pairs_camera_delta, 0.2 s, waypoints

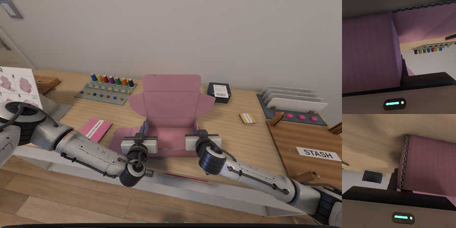R 121 76 611, 2 -22 98, -100 2 2, 10. L -118 49 599, -1 -49 87, -100 1 -1, 2. Base. Head 0 49. Camera 540, 0 -66 -75

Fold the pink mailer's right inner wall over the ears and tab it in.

R: position x=+4 y=+14 z=+17 rotation rx=+0.0 ry=+1.8 rz=-0.9 grip=+24 | L: position x=+0 y=+2 z=+5 rotation rx=+1.3 ry=-0.2 rz=+0.1 grip=-2 | base forward=+0 left=+0 turn_left=+0.1 | head pan=-0.1 tilt=+0.0
